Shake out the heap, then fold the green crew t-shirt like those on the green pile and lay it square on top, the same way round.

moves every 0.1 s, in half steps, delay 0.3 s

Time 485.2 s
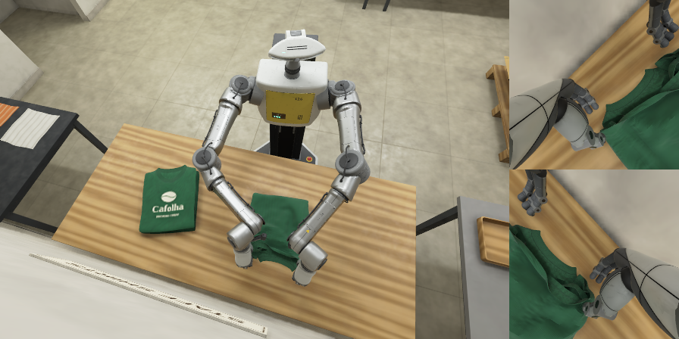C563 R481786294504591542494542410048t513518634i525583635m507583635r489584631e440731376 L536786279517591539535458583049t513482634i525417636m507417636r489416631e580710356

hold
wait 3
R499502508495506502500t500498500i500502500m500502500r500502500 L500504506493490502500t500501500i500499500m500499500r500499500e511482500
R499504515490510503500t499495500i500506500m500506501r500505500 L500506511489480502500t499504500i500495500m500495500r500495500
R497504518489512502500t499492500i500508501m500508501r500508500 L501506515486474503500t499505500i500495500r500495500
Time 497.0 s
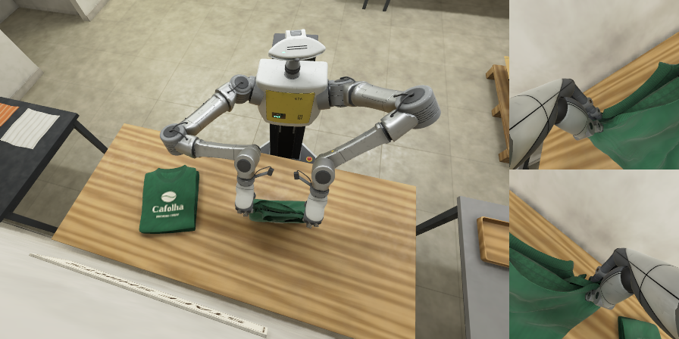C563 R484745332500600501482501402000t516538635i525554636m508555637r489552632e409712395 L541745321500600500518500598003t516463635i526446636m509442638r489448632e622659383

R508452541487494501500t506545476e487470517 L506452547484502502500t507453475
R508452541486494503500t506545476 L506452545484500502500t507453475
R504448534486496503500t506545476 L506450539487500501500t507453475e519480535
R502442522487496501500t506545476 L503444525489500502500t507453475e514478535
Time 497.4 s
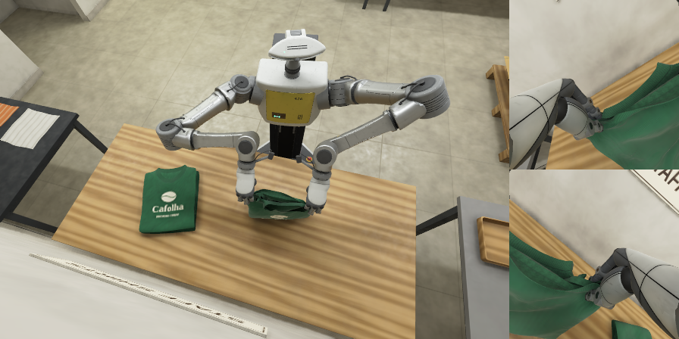C563 R485735339499599489486489402000t516538635i525554636m508555637r489552632e406707398 L543735330498599489519512598003t516463635i526446636m509442638r489448632e629656390

R502436511487496501500t506545476 L501438515489500502500t507453475e511480532
R501438509489496502500t506545476 L501436513489500502500t507453475e514482531
R500436511489496502500t506545476 L503436514487500501500t507453475e514482531
R500438511487498501500t506545476 L501436515487502501500t507453475e512484530
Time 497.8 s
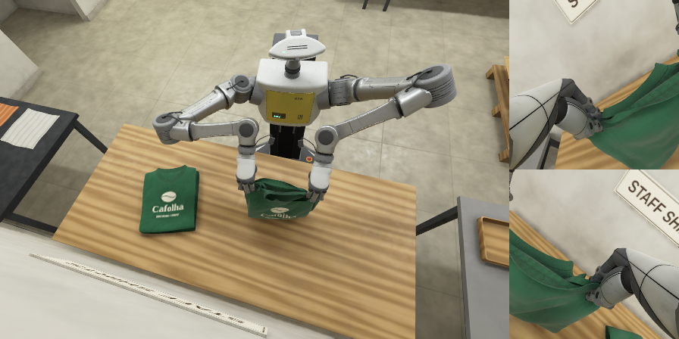C563 R486724345498598479489479403000t516538635i525554636m508555637r489552632e405701401 L543724336496598479518521596003t516463635i526446636m509442638r489448632e632652397

R501454509489498500500t506545476 L499454513491502501500t507453475e507490522
R500480504t506545476 Lt507453475
Rt506545476 Lt507453475
Rt506545476 Lt507453475
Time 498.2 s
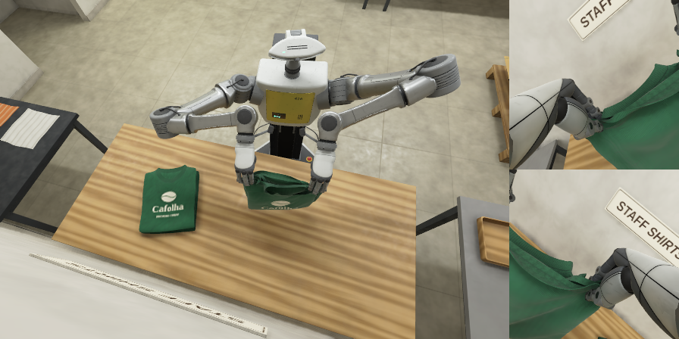C563 R486711346497595470491470405000t516538635i525554636m508555637r489552632e405695402 L543711338495595470519530594003t516463635i526446636m509442638r489448632e635649403

Rt506545476 Lt507453475
Rt506545476 Lt507453475
Rt506545476 Lt507453475
Rt506545476 Lt507453475
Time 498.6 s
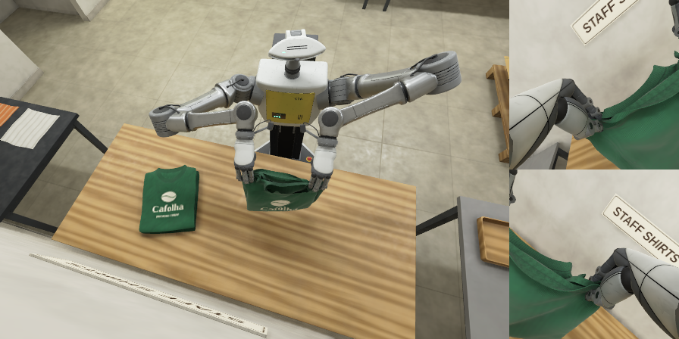C563 R486710346497595469492469405000t516538635i525554636m508555637r489552632e405695403 L543710338495595470518530593003t516463635i526446636m509442638r489448632e635649404

Rt506545476 Lt507453475
Rt506545476 Lt507453475
Rt506545476 Lt507453475
Rt506545476 Lt507453475
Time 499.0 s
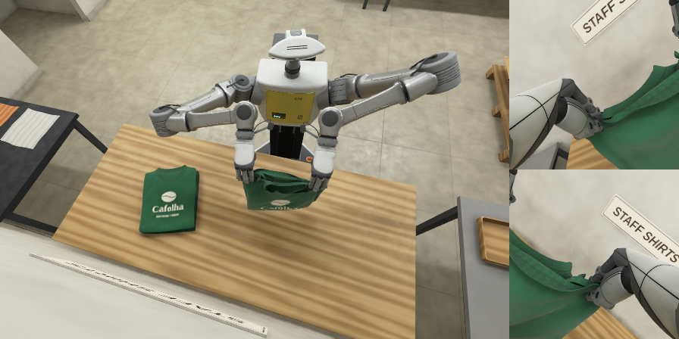C563 R486710346497595469492469405000t516538635i525554636m508555637r489552632e405695403 L543710338495595470518530593003t516463635i526446636m509442638r489448632e635649404

Rt506545476 Lt507453475
Rt506545476 Lt507453475
Rt506545476 Lt507453475
Rt506545476 Lt507453475
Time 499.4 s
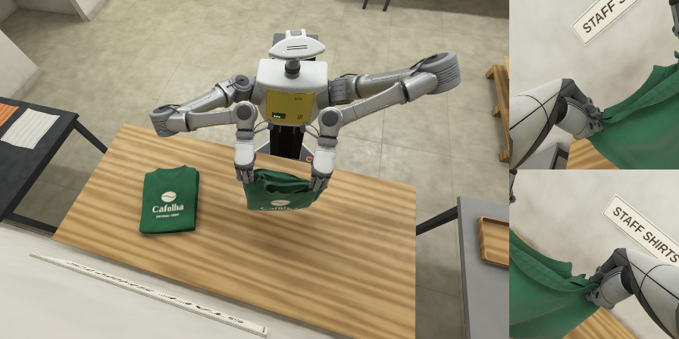C563 R486710346497595469492469405000t516538635i525554636m508555637r489552632e405695403 L543710338495595470518530593003t516463635i526446636m509442638r489448632e635649404

Rt506545476 Lt507453475 B499498500
Rt506545476 Lt507453475 B497493501
Rt506545476 Lt507453475 B495487503
Rt506545476 Lt507453475 B493480504
Rt506545476 Lt507453475 B490473505
Rt506545476 Lt507453475 B488466506
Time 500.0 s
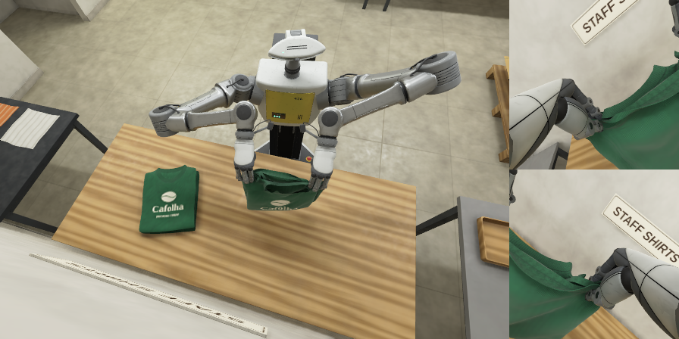C563 R485710346497595470492469405000t516538635i525554636m508555637r489552632e403695403 L543710339494595470518530594003t516463635i526446636m509442638r489448632e633649405

Rt506545476 Lt507453475 B486461508
Rt506545476 Lt507453475 B484456509
Rt506545476 Lt507453475 B482451510
Rt506545476 Lt507453475 B480445510
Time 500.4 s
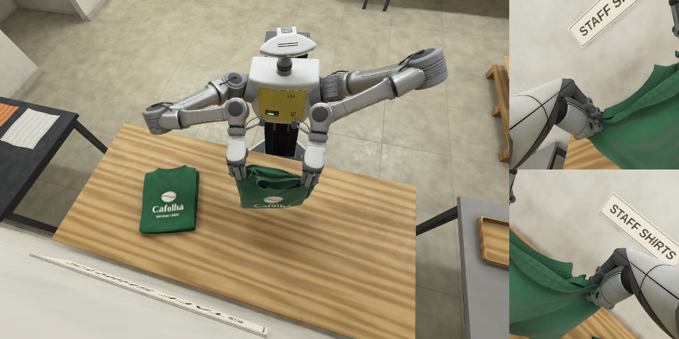C563 R476710352498595469494469405000t516538635i525554636m508555637r489552632e392695408 L534710345495595470517530594003t516463635i526446636m509442638r489448632e622649413

Rt506545476 Lt507453475 B478441511
Rt506545476 Lt507453475 B477437512
Rt506545476 Lt507453475 B476434513
Rt506545476 Lt507453475 B476432513
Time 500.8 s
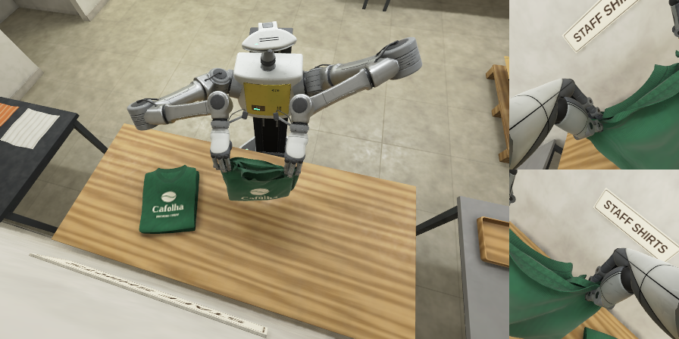C563 R460710360499595469496469405000t516538635i525554636m508555637r489552632e374695414 L518710355496595470514530594003t516463635i526446636m509441638r489448632e603649427

Rt506545476 Lt507453475 B475430513
Rt506545476 Lt507453475 B474429514
Rt506545476 L499500502t507453475 B474428514
Rt506545476 Lt507453475 B474427514
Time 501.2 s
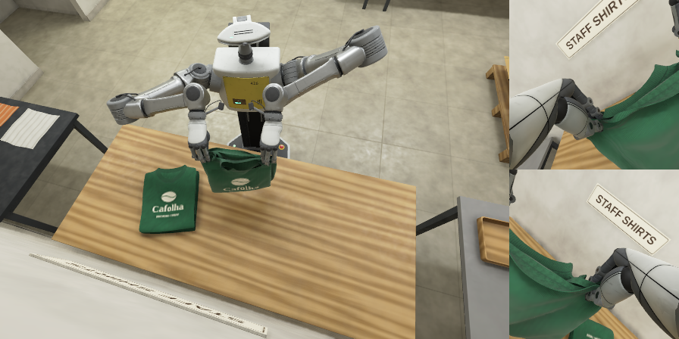C563 R439710371500595469500469405000t516538635i525554636m508555637r489552632e350695422 L496710368497595470511530595003t516463635i526446636m509441638r489449631e579649443

Rt506545476 Lt507453475 B474428513
Rt506545476 Lt507453475 B474429514
Rt506545476 Lt507453475 B475431513
Rt506545476 Lt507453475 B476433513
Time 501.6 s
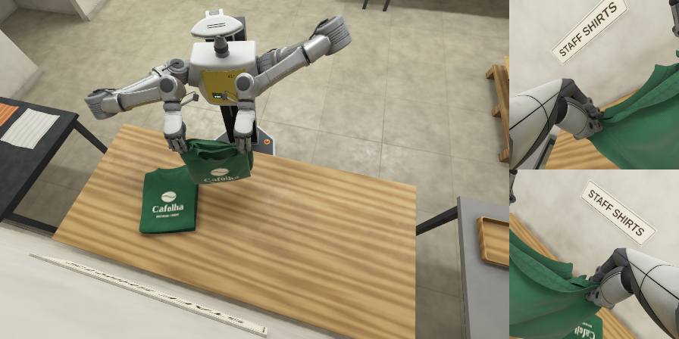C563 R415710382501595469504469405000t516538635i525554636m508555637r489552632e324695429 L473710381498595470507530595003t516463635i526446636m509441638r489449631e552649459

Rt506545476 Lt507453475 B477436512
Rt506545476 Lt507453475 B478439512
Rt506545476 Lt507453475 B479444511
Rt506545476 Lt507453475 B481448510
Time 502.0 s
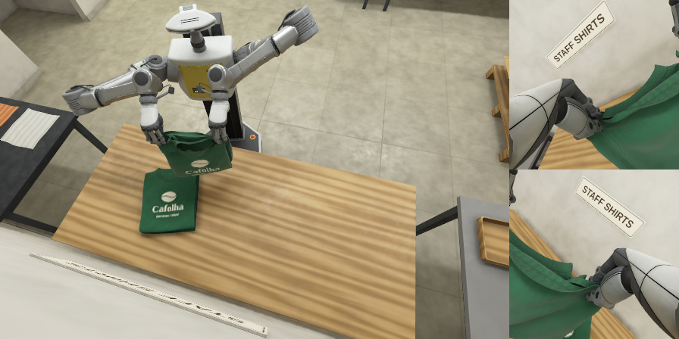C563 R392710391502595469507469405000t516538635i525554636m508555637r489552632e300695435 L450710393499595469503531595003t516463635i526446636m509441638r489449631e526649473

Rt506545476 Lt507453475 B483453509
Rt506545476 Lt507453475 B485458508
Rt506545476 Lt507453475 B487464507
Rt506545476 Lt507453475 B489471505
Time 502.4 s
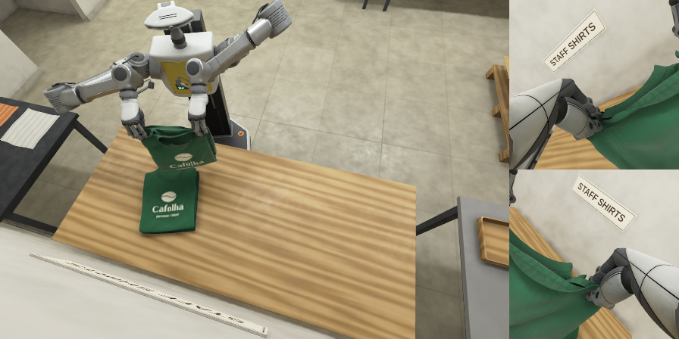C563 R373710398503595469510469405000t516538635i525554636m508555637r489552632e281695438 L431710401500595469500531595003t516463635i526446636m509441638r489449631e506649484

Rt506545476 Lt507453475 B491477504
Rt506545476 Lt507453475 B494483503
Rt506545476 Lt507453475 B497490502
Rt506545476 Lt507453475
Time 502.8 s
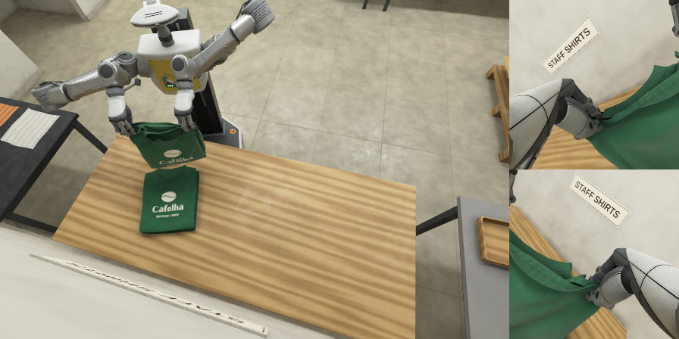C563 R361710402504595470512469406000t516538635i525554636m508555637r489552632e269695441 L419710406501595470499530595003t516463635i526446636m509441638r489449631e494649490

Rt506545476 Lt507453475
Rt506545476 Lt507453475
Rt506545476 Lt507453475
Rt506545476 Lt507453475
